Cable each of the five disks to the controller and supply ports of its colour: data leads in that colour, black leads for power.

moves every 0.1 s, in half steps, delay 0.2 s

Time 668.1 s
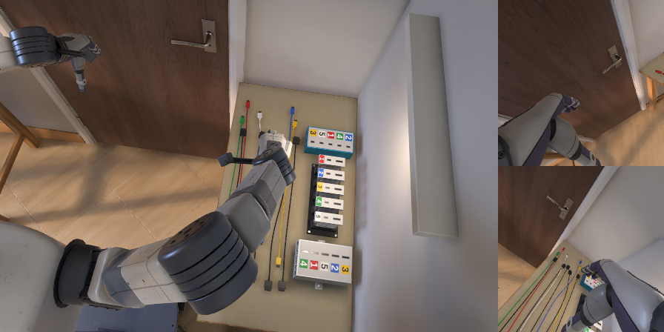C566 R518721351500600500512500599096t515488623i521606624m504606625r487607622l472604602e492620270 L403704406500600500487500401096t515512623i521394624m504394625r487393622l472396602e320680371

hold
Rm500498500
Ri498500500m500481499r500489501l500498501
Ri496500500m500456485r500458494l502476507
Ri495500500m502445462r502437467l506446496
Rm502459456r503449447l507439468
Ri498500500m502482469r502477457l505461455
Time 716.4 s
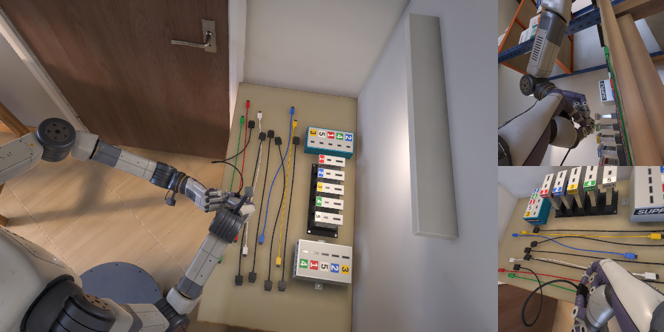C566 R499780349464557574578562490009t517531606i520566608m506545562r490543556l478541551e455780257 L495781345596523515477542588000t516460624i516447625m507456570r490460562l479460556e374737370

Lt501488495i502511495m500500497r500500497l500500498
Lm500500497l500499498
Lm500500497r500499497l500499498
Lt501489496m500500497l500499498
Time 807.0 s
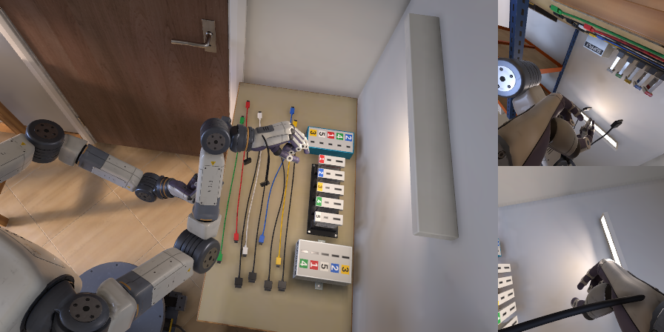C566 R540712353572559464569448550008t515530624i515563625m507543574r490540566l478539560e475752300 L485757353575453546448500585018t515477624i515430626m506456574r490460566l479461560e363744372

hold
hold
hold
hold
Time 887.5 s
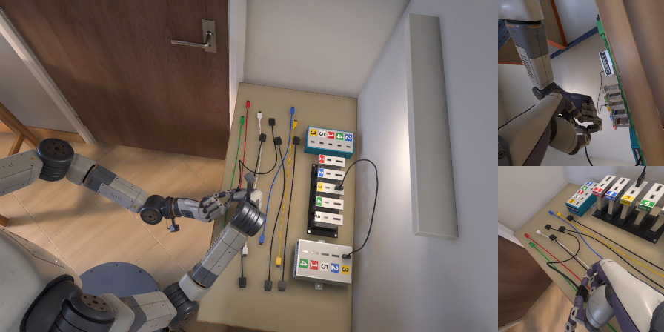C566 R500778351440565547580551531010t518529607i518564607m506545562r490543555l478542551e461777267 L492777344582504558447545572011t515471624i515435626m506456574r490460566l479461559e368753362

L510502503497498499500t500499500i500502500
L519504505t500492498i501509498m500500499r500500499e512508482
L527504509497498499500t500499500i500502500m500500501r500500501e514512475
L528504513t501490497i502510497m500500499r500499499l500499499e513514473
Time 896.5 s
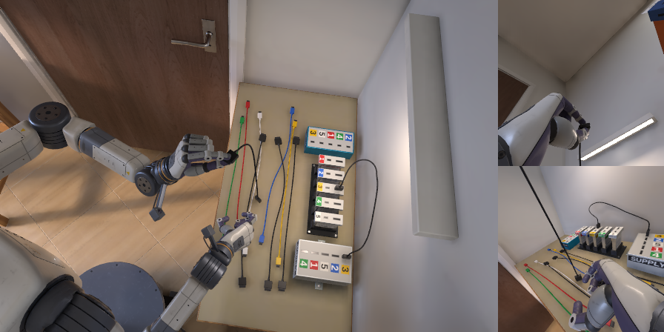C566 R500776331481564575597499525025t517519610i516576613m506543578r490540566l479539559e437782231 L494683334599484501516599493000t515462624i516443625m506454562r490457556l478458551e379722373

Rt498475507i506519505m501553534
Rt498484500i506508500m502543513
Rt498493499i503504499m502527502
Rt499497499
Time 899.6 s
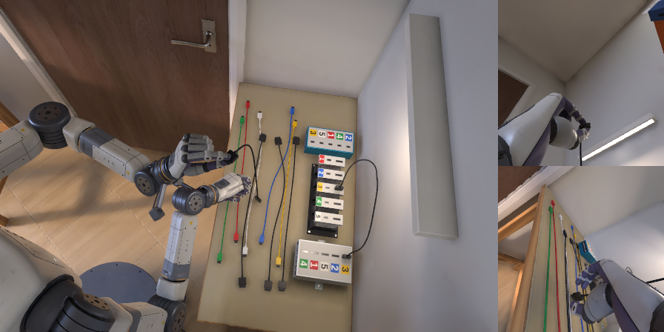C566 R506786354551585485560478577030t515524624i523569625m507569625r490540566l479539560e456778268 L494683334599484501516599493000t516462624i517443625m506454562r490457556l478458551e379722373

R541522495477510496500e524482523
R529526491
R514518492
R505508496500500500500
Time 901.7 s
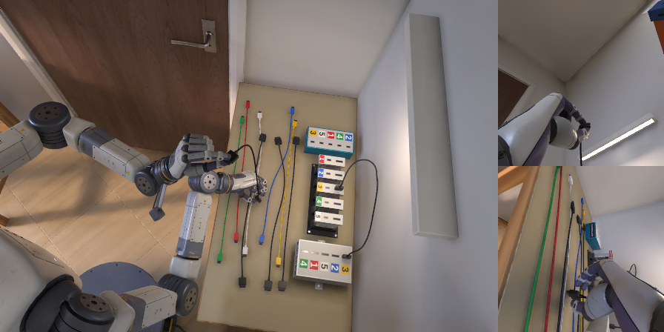C566 R518793352550578462569490572020t515529624i523564625m507565625r490540566l479539560e461775273 L494683334599485501516599493000t516462624i517443625m506454562r490457556l478458551e379722373

Rr500500501
Rt499499501m500498501r500500501l500500501
Rt499502501i500495500m500496501
Rt500504500i500495500m500496500
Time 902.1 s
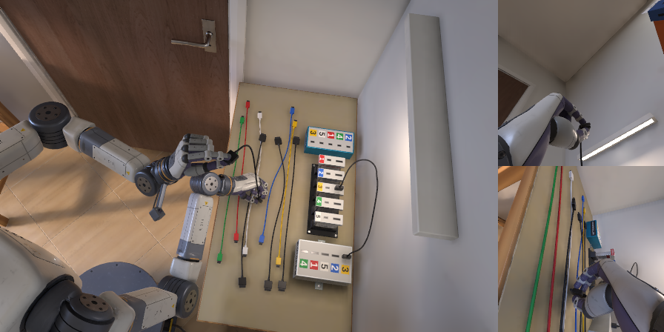C566 R518794351550578462569490572011t516534624i523559625m506561625r490540566l479539560e461775272 L494683334599484501516599493000t516462624i517443625m506454562r490457556l478458551e379722373

Rt500504500i500495500m500495500
Rt500500499i500499500m500497500
Rt501512497i499494498m500495498r500500499l500500499
Rt502523492i498489496m499490495r500500497l501500497
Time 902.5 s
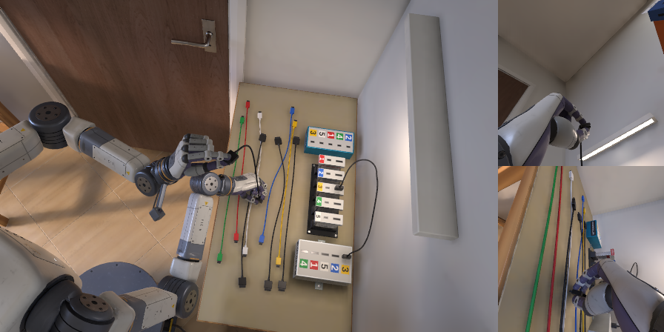C566 R518794351550578462569490572007t515535625i524556626m506558626r490540566l478539560e461775272 L494683334599484501516599493000t516462624i517443625m506454562r490457556l478458551e379722373

Rt503529488i497486494m499487493
R500498500t503528488i497485494r500500497l501501497 L500500500501500502500
R502480499r500500497l501500497 L502496506502500506500
R503458501498500501500r500500497l500500498 L502492512506500510500
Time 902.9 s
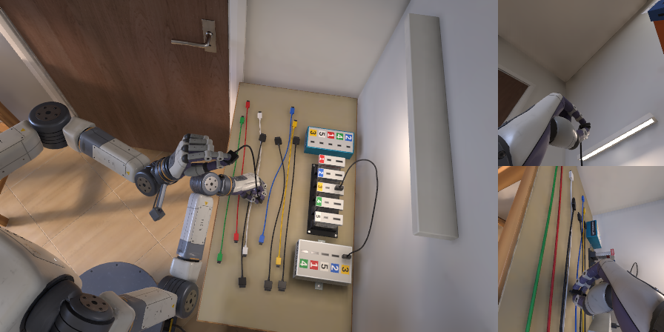C566 R518794351550578462569490572003t515537624i524555626m507556625r490540563l479539557e461775272 L494683334599485501515599493000t516462624i517443625m506454562r490457556l478458551e379722373

R508432503495498504500r500500497l500500498 L504488520511500517500
R513416506490496508500 L505486528516500524500
R529400508482494515500m498487493r500501497l500501498 L509488539520498529500
R542396514473490524500 L512492547523498532500e467422532
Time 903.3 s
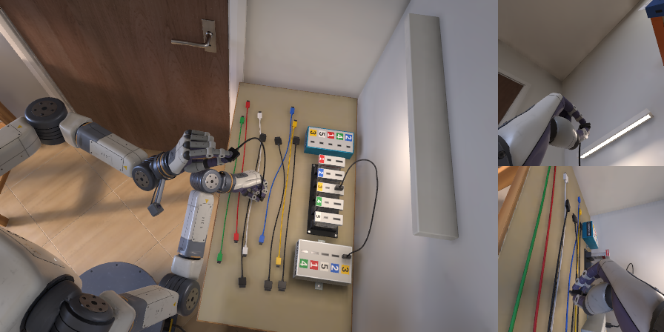C566 R519785351549578461569493572003t515537624i525554626m507557625r490540560l479540554e464772277 L495682337600493500507600499000t516462624i517443625m506454562r490457556l478458551e376716377

R557402521466482528500 L517498556524498534500
R568414525468476528500r499501499l500501498 L519502561524498534500t501489497i501512496
R577430532479466519500 L519508566523496532500t501492497i501510496
R581444537496456506500 L520512567522496530500t501489496i501512495e485440506
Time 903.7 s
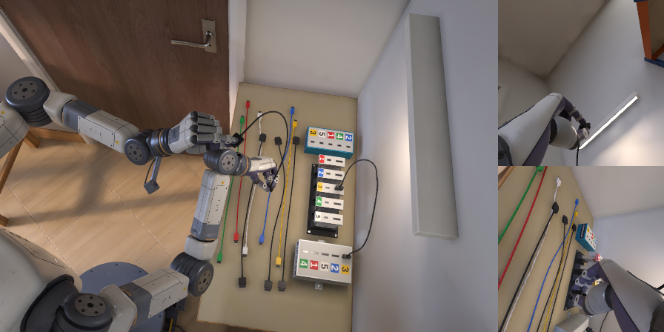C566 R528765354540577450561518577003t515537624i525554626m506556625r490541558l479541553e476758292 L498681347599515502485598515000t516462624i517443625m506454562r490457556l478458551e370701382

R582462539512450493500t504528488r500501499 L521516571522494530500t501487495i502514494
R580480535525450486500 L523520570522494528500t502484494i503515494
R591494529528456483500 L524524572523496525500t502482493i503517493
R606504523524462484500 L525526574522496524500t502489496i502511496
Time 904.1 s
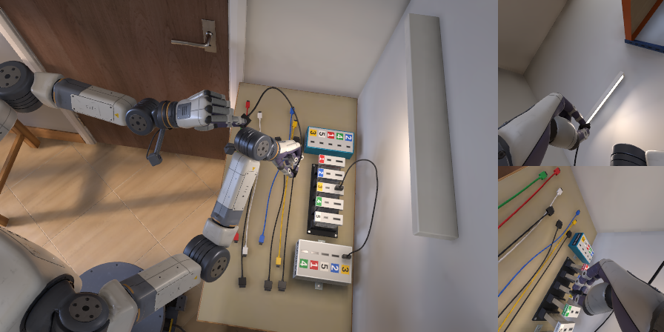C566 R544755362552577463535521591003t515537624i525555626m506556625r490542557l478541551e484749292 L502685361593534509465589529000t515462624i516444625m506454562r490457556l478458551e369692383

R618516512517474489500 L525530576519494522500t501490497i501510497
R618526499510486494500 L524530572519494521500t502488496i502512496
R601538491 L520528563515494518500t502486495i503514494
R575546490 L515524550514496514500t502483494i503516493
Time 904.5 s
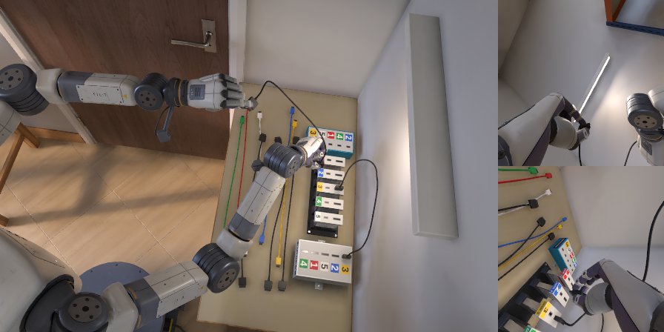C566 R566756366564576486514506599003t515537624i525555626m506557625r490542556l478541551e491744288 L507690376586547518450577540000t516462624i516443625m506454562r490457556l478458551e373698381

R543546494502500499500 L512516536510498509500t501485495i502514494e522516485
R521538498 L508512527507498506500t501491497i501508497e515514488
R506522500 L503506514503498503500e509506495
R502510499
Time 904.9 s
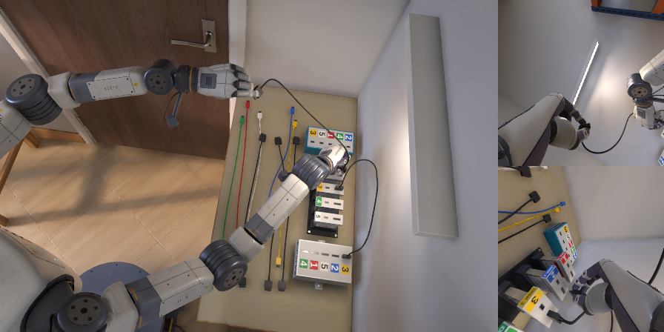C566 R580764365564576488513504599003t515537624i525555626m506557625r490542556l478541551e493740289 L510695386582552524443568545000t515462624i516444625m506454562r490457556l478458551e378702378

Li501509497
hold
hold
R494482500 L498496488497500497500
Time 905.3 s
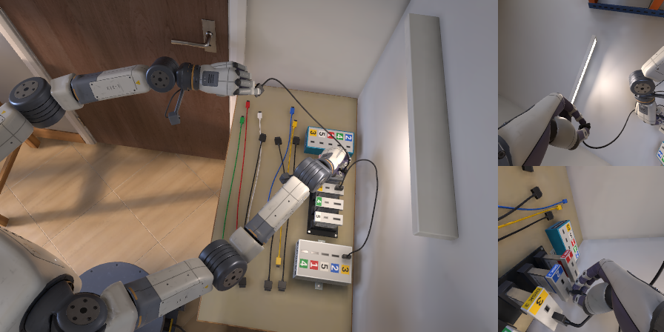C566 R580766365564576488513504599003t515537624i525555626m506557625r490542556l478541551e493740289 L510696387581553525442567545000t516462624i517443625m506454562r490457556l478458551e378702378

R484464502 L493488477493502494500
R461448504 L487480462492502490500
R434448506 L482476453489504487500
R407458508498502501500 L479474441485504484500
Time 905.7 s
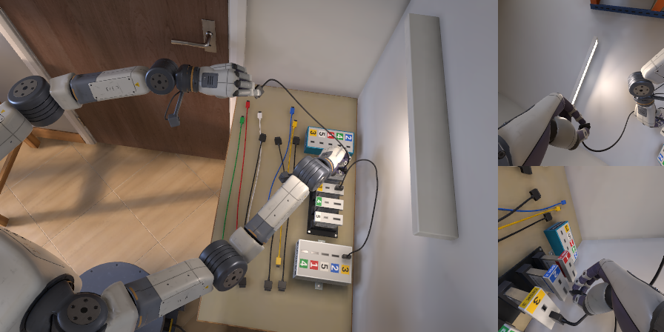C566 R578761365564576488513504599003t515537624i525555626m506557625r490542556l478541551e492741288 L509694384583551523444570544000t516462624i516443625m506454562r490457556l478458551e375701379

R391472508494506502500 L478474438483506483500
R388484499490518506500 L478472433484506481500t501490497i501510496
R396492487483528511500 L478476433481506479500t501491498i501509497e481460505
R411502476478538515500 L477478436481504479500e484472504
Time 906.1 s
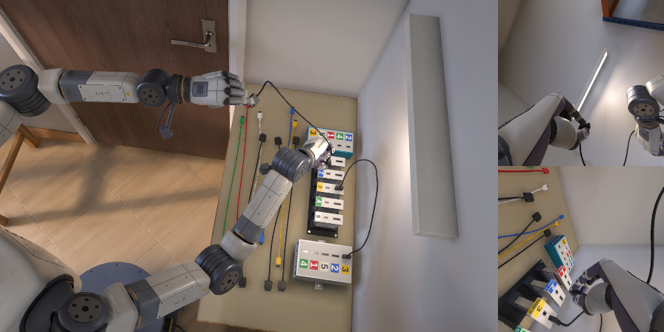C566 R560753366564576485516506599003t515537624i525555626m506557625r490542556l478541551e488748287 L505689372588544516453580538000t516462624i516443625m506454562r490457556l478458551e370693382

R424510470474542516500 L478480438481504478500t501491497e491498504
R429522466477546513500 L481482439481504478500e497520503
R429532466486548508500 L482486438480504476500e504532500
R428548470500546496500 L482488438481504473500e510542498
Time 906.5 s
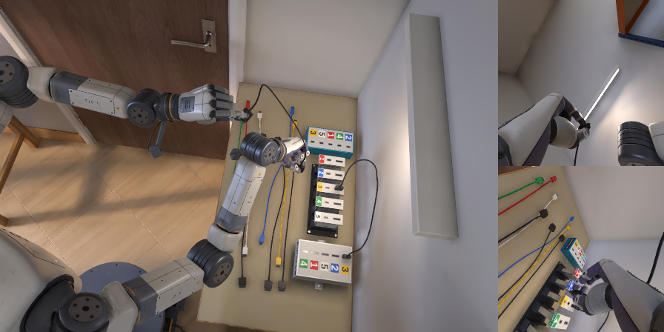C566 R542754360549577460538522590003t515537624i525555626m506557625r490542556l478541551e482750293 L501684359594532508467590527000t515462624i516443625m506454562r490457556l478458551e368691383

R432562473514540486500 L483494440481504473500
R436572480523532476500 L485496444480504471500
R446580482528526472500 L486500447478504472500t502490497i502511496
R454592488528520472500 L488506453478502470500e532570477
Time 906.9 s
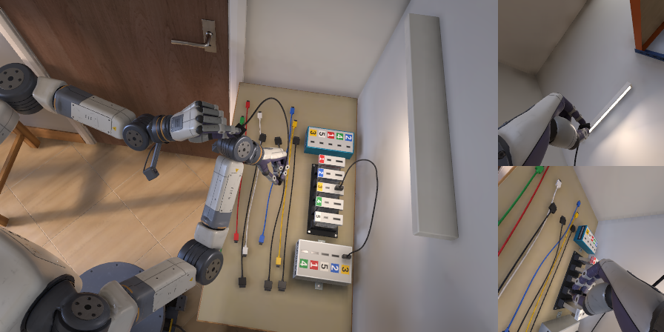C566 R527764354539577450564517575003t515537624i525555626m506557625r490542556l478541551e473762289 L497681347599516502484598515000t515462624i516443625m506454562r490457556l478458551e371701382

R464600490524514478500 L490510459480502471500t501491497i501509497e534564472
R474596495516510485500 L493512464483500472500t501490497i501510497e531558471
R486584497509506490500 L494512474487500477500t501491497i502509497e525546475
R496562500 L498512484489500483500
